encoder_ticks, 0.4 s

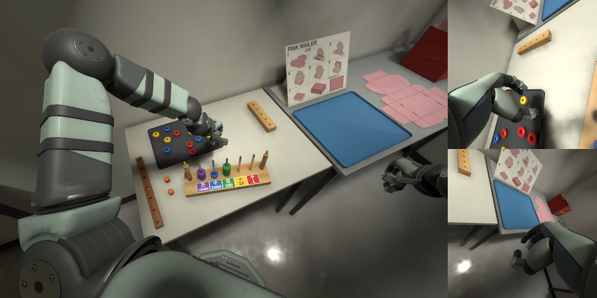R joints 154 51 22 124 46 11 -24, 478 -309 237, 0 0 -100, 99 -14 0, 9, tips 15 24 91, 15 55 91, 5 37 62, -9 34 55. L joints 126 27 25 111 26 20 -18, 536 215 128, 0 0 -100, -100 -1 0, 41, tips 12 -13 104, 20 -66 105, 5 -66 105, -8 -34 55. Torso joints 730. Base. Head 21 54. Camera 123 26 693, 54 20 -81, 35 -94 0
3798,2630,2300,3461,2574,2177,1778,9,15,24,91,15,55,91,5,37,62,-9,34,55,3481,2359,2329,3311,2348,2278,1848,41,12,-13,104,20,-66,105,5,-66,105,-8,-34,55,730,0,0,2048,2282,2667

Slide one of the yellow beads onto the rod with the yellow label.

3799,2630,2300,3462,2574,2177,1778,9,14,24,91,15,55,91,5,37,61,-9,34,55,3333,2374,2290,3055,2215,2177,1717,41,12,-13,104,20,-66,105,5,-66,105,-8,-34,55,730,0,0,2048,2281,2666
